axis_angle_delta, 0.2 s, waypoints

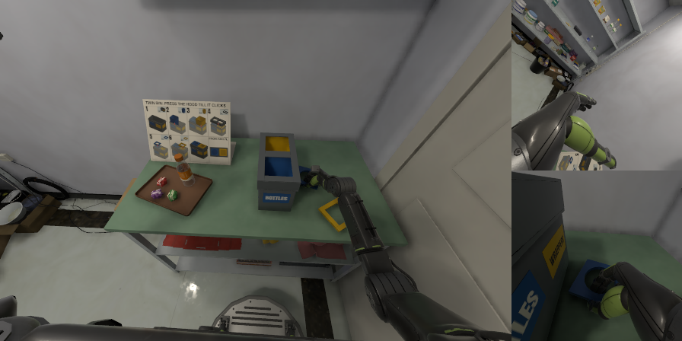R 611 -198 23, 20 46 -87, 94 -35 3, 14, tips 15 32 125, 23 62 125, 6 60 126, -10 41 66, -21 39 59. L 416 500 572, 98 17 -3, 17 -96 23, 96, tips 15 12 123, 21 -106 124, 4 -106 125, -13 -107 122, -28 -104 102. Base. Head 3 47. Camera 102 6 643, 68 3 -73, 5 -100 0

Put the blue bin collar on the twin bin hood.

right position: 0.0 0.0 0.0; gripper: 1.3; thumb: 0.0 0.0 -0.1; index: 0.0 -0.4 0.0; middle: 0.0 0.1 -0.2; ring: 0.0 0.0 0.0; little: 0.0 0.0 0.0
left position: 0.0 0.0 0.0
base: 0.0 0.0 0.0
